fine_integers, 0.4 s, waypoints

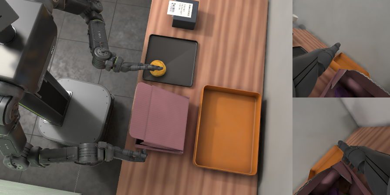R 518 -188 173, 56 80 -20, 78 -60 -17, 0, tips 54 80 67, 20 68 88, 4 71 93, -11 66 89, -26 58 76. L 477 48 193, 70 -67 -24, -69 -72 -2, 24, tips 47 -87 63, 22 -118 85, 3 -129 86, -15 -122 82, -33 -103 72. Base. Camera 564 -309 1284, -6 26 -96, 97 23 0
51801,-18810,17299,-18675,-7697,-13868,0,5409,8036,6694,1977,6781,8806,374,7108,9305,-1069,6638,8906,-2625,5781,7638,47709,4834,19340,20118,-8276,15886,2365,4679,-8711,6283,2185,-11780,8486,346,-12892,8573,-1486,-12166,8213,-3337,-10311,7175,0,0,0

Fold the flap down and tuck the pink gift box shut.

58552,-17106,16011,-18154,-8397,-12491,0,5399,8070,6709,1980,6775,8802,371,7094,9301,-1065,6624,8902,-2629,5777,7722,47253,2521,23251,20448,-14086,17482,2365,4677,-8708,6277,2205,-11997,8177,353,-12889,8577,-1494,-12169,8209,-3319,-10378,7116,-2,8,0
